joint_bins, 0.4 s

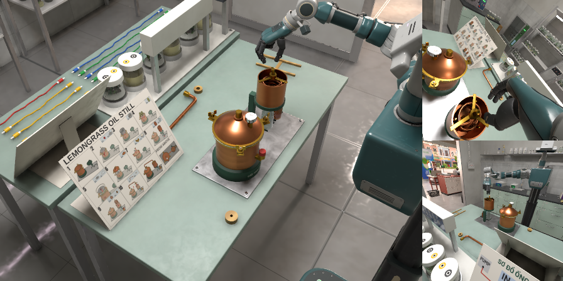R joints 67 65 -56 89 92 -68 -19, 588 -303 336, 0 1 -100, 79 62 1, 29, tips 15 25 125, 24 69 125, 6 69 125, -10 40 66, -21 39 59. Torso joints 795. Base. Camera -18 828 1250, 42 -54 -73, -80 -61 -1

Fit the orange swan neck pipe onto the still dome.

133 130 124 145 89 130 200 76 128 128 128 128 128 128 128 128 128 128 128 128 128 128 128 128 128 128 128
